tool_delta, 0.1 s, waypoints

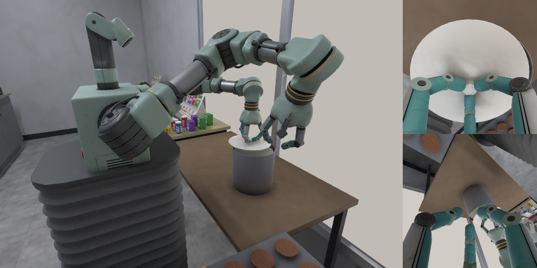R 205 225 555, -4 86 50, -48 -45 75, 28, tips 0 -22 146, 19 11 147, -19 11 147. L 204 376 912, -1 100 1, 100 1 -1, 16, tips 0 16 132, 14 -8 132, -14 -8 132. Base. Camera 589, -1 34 94, 100 3 0

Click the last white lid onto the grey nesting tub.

R500501500500500500501i500500500m500500500 L480516505498501500485t500485489i480512483m520511483 B500500500
